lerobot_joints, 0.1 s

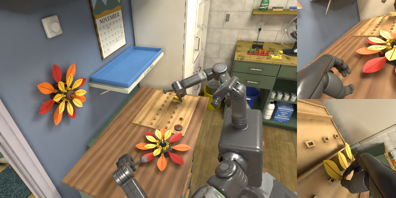R joints 137 58 -132 105 71 -101 105, 480 -447 39, -24 -13 -96, 34 -94 4, 0, tips 15 38 125, 17 57 125, 7 43 66, -10 41 58, -21 40 53. L joints 66 63 -39 100 102 -65 -6, 533 248 63, -8 -37 -93, -78 60 -17, 26, tips 15 -26 124, 24 -68 126, 6 -67 125, -10 -40 66, -21 -39 60. Torso joints 145. Base. Camera 145 752 920, 38 -73 -57, -90 -42 -6
{"right_j1.pos": 137.2, "right_j2.pos": 58.3, "right_j3.pos": -132.1, "right_j4.pos": 105.0, "right_j5.pos": 71.2, "right_j6.pos": -100.9, "right_j7.pos": 105.2, "right_grip.pos": 0, "right_thumb_x.pos": 15.0, "right_thumb_y.pos": 37.9, "right_thumb_z.pos": 124.6, "right_index_x.pos": 16.6, "right_index_y.pos": 57.3, "right_index_z.pos": 125.4, "right_middle_x.pos": 6.7, "right_middle_y.pos": 43.5, "right_middle_z.pos": 66.4, "right_ring_x.pos": -9.9, "right_ring_y.pos": 41.1, "right_ring_z.pos": 58.2, "right_little_x.pos": -21.3, "right_little_y.pos": 40.0, "right_little_z.pos": 53.2, "left_j1.pos": 66.2, "left_j2.pos": 62.8, "left_j3.pos": -39.1, "left_j4.pos": 99.9, "left_j5.pos": 102.4, "left_j6.pos": -65.5, "left_j7.pos": -6.3, "left_grip.pos": 27, "left_thumb_x.pos": 15.0, "left_thumb_y.pos": -26.1, "left_thumb_z.pos": 124.5, "left_index_x.pos": 23.5, "left_index_y.pos": -67.5, "left_index_z.pos": 125.7, "left_middle_x.pos": 6.2, "left_middle_y.pos": -67.4, "left_middle_z.pos": 125.1, "left_ring_x.pos": -9.7, "left_ring_y.pos": -40.0, "left_ring_z.pos": 66.3, "left_little_x.pos": -21.3, "left_little_y.pos": -39.1, "left_little_z.pos": 59.7, "t1.pos": 145.0, "forward.pos": 0.0, "left.pos": 0.0, "turn_left.pos": 0.0}

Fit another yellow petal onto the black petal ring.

{"right_j1.pos": 139.1, "right_j2.pos": 58.0, "right_j3.pos": -130.7, "right_j4.pos": 105.7, "right_j5.pos": 72.4, "right_j6.pos": -103.0, "right_j7.pos": 103.7, "right_grip.pos": 0, "right_thumb_x.pos": 16.2, "right_thumb_y.pos": 50.4, "right_thumb_z.pos": 120.6, "right_index_x.pos": 18.0, "right_index_y.pos": 46.4, "right_index_z.pos": 121.3, "right_middle_x.pos": 6.7, "right_middle_y.pos": 43.4, "right_middle_z.pos": 64.5, "right_ring_x.pos": -10.0, "right_ring_y.pos": 41.4, "right_ring_z.pos": 57.5, "right_little_x.pos": -21.4, "right_little_y.pos": 41.1, "right_little_z.pos": 51.9, "left_j1.pos": 66.2, "left_j2.pos": 62.9, "left_j3.pos": -39.1, "left_j4.pos": 99.9, "left_j5.pos": 102.4, "left_j6.pos": -65.5, "left_j7.pos": -6.3, "left_grip.pos": 28, "left_thumb_x.pos": 15.2, "left_thumb_y.pos": -26.5, "left_thumb_z.pos": 124.1, "left_index_x.pos": 23.6, "left_index_y.pos": -67.6, "left_index_z.pos": 126.0, "left_middle_x.pos": 6.2, "left_middle_y.pos": -67.5, "left_middle_z.pos": 125.1, "left_ring_x.pos": -9.7, "left_ring_y.pos": -40.0, "left_ring_z.pos": 66.6, "left_little_x.pos": -21.0, "left_little_y.pos": -39.3, "left_little_z.pos": 59.8, "t1.pos": 145.0, "forward.pos": 0.2, "left.pos": 0.0, "turn_left.pos": 0.0}
